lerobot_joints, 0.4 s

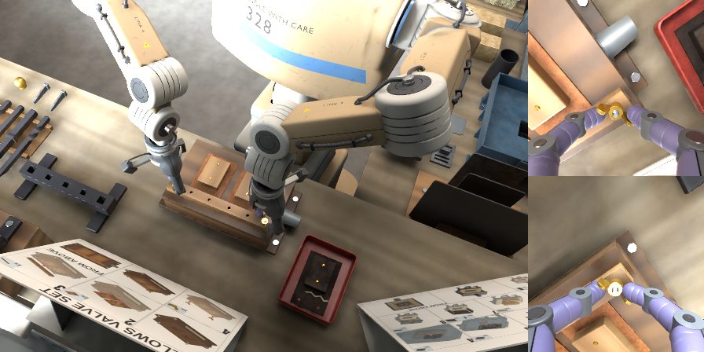R joints 106 -2 -116 78 -67 20 -70, 421 -77 106, 0 1 -100, -50 -87 -1, 14, tips 0 -18 145, 0 13 145. L joints 112 9 -123 99 -59 16 63, 390 138 106, 1 0 -100, 43 90 0, 20, tips 0 19 146, 0 -18 146. Torso joints 498. Base. Camera 735 312 984, -43 -23 -87, -53 85 4
{"right_j1.pos": 105.8, "right_j2.pos": -1.6, "right_j3.pos": -115.8, "right_j4.pos": 77.6, "right_j5.pos": -66.8, "right_j6.pos": 19.6, "right_j7.pos": -69.9, "right_grip.pos": 11, "right_thumb_x.pos": 0.0, "right_thumb_y.pos": -17.7, "right_thumb_z.pos": 145.2, "right_index_x.pos": 0.0, "right_index_y.pos": 13.4, "right_index_z.pos": 145.1, "left_j1.pos": 112.4, "left_j2.pos": 9.1, "left_j3.pos": -122.5, "left_j4.pos": 98.6, "left_j5.pos": -58.6, "left_j6.pos": 16.0, "left_j7.pos": 62.8, "left_grip.pos": 16, "left_thumb_x.pos": 0.0, "left_thumb_y.pos": 18.6, "left_thumb_z.pos": 145.9, "left_index_x.pos": 0.0, "left_index_y.pos": -17.7, "left_index_z.pos": 146.4, "t1.pos": 497.6, "forward.pos": 0.0, "left.pos": 0.0, "turn_left.pos": 0.0}

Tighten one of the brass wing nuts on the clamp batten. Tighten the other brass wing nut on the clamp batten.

{"right_j1.pos": 103.8, "right_j2.pos": -1.5, "right_j3.pos": -112.2, "right_j4.pos": 76.0, "right_j5.pos": -70.9, "right_j6.pos": 17.2, "right_j7.pos": -22.0, "right_grip.pos": 0, "right_thumb_x.pos": 0.0, "right_thumb_y.pos": -15.0, "right_thumb_z.pos": 144.1, "right_index_x.pos": 0.0, "right_index_y.pos": 10.4, "right_index_z.pos": 144.2, "left_j1.pos": 115.8, "left_j2.pos": 7.2, "left_j3.pos": -128.0, "left_j4.pos": 99.7, "left_j5.pos": -52.1, "left_j6.pos": 18.1, "left_j7.pos": 15.2, "left_grip.pos": 15, "left_thumb_x.pos": 0.0, "left_thumb_y.pos": 18.3, "left_thumb_z.pos": 145.6, "left_index_x.pos": 0.0, "left_index_y.pos": -17.5, "left_index_z.pos": 146.5, "t1.pos": 497.7, "forward.pos": -0.1, "left.pos": 0.1, "turn_left.pos": 0.0}
